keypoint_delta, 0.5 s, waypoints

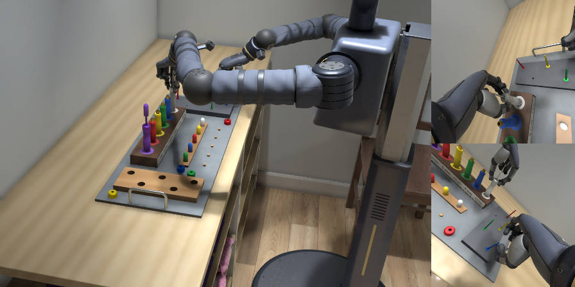R 76 752 1738, -12 99 0, -99 -12 0, 12, tips 18 28 106, 17 67 108, 6 43 74, -10 40 66, -22 39 59. L -113 715 1627, -3 100 -2, 48 0 -87, 19, tips 15 -28 124, 24 -62 125, 7 -62 125, -10 -40 66, -21 -39 59. Base. Camera 854, 2 50 87, 100 -5 0

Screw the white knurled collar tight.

R500500500505500500496499500t500500500i500500500m500500499r500500500l500500500 L499501498482499517517499489t502474491i498513496m499511495r500500495l501499495 B500500500
